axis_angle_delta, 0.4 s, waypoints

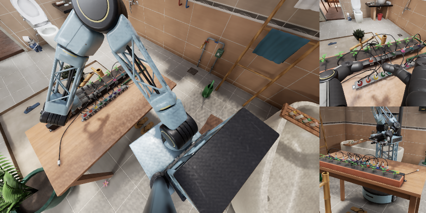R 658 359 258, 84 -16 -52, -19 -98 0, 48, tips 0 -37 158, 30 122 160, 0 35 160, -30 123 158. Base. Camera -8 163 832, 39 -30 -87, -61 -79 0

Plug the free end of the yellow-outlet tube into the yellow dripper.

position: -8.5 13.0 -0.2; rotation: 0.19 0.97 -0.13 24.7; gripper: 4.8; thumb: 0.0 0.0 0.1; index: 0.0 0.4 -0.4; middle: 0.0 0.1 0.0; ring: 0.0 0.3 -0.2
base: 0.0 0.0 0.0
